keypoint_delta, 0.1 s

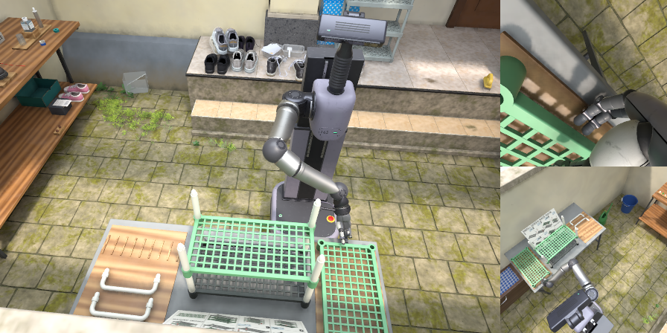R 377 1151 655, 2 29 -96, 35 89 28, 40, tips 13 13 105, 20 66 105, 5 65 105, -8 34 55. Base. Camera 1196, 1 74 67, 100 -2 0

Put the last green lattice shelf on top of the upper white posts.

R499500484502503501499495499t500500500i500500500m500500500r500500500 B500500500
